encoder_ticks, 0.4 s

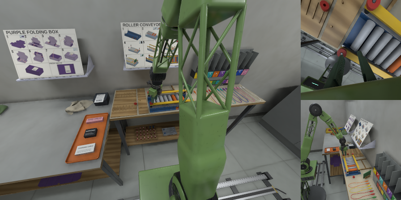R joints -6 19 132 7 25 134, 603 66 97, 7 5 -100, 72 -69 1, 36. Torso joints 553. Base. Camera 23 182 627, 74 -11 -66, -15 -99 0
1983,2261,3554,2123,2329,3568,36,553,0,0,2048

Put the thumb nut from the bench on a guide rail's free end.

2018,2269,3537,2119,2350,3349,36,553,0,0,2048
